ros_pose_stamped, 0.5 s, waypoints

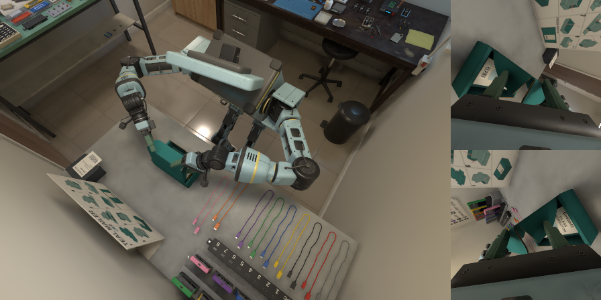R 556 -104 1024, 36 70 -62, -29 -55 -79, 71. L 553 59 1024, 43 -65 -62, 34 -53 78, 71. Base. Camera 702 416 1883, -34 -27 -90, -61 79 -1
right_pose: {position: {x: 0.5558, y: -0.1043, z: 1.0236}, orientation: {x: -0.874, y: 0.215, z: -0.103, w: 0.425}}
right_gripper: {position: 0.0712}
left_pose: {position: {x: 0.5529, y: 0.0586, z: 1.0244}, orientation: {x: 0.864, y: 0.256, z: 0.129, w: 0.414}}
left_gripper: {position: 0.0707}
base: {forward: 0.0000, left: 0.0000, turn_left: 0.000}

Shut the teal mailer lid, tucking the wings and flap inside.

right_pose: {position: {x: 0.5269, y: -0.1077, z: 1.0086}, orientation: {x: -0.860, y: 0.095, z: -0.054, w: 0.497}}
right_gripper: {position: 0.0697}
left_pose: {position: {x: 0.5239, y: 0.0552, z: 1.0044}, orientation: {x: 0.857, y: 0.135, z: 0.083, w: 0.490}}
left_gripper: {position: 0.0696}
base: {forward: -0.0003, left: -0.0002, turn_left: 0.000}
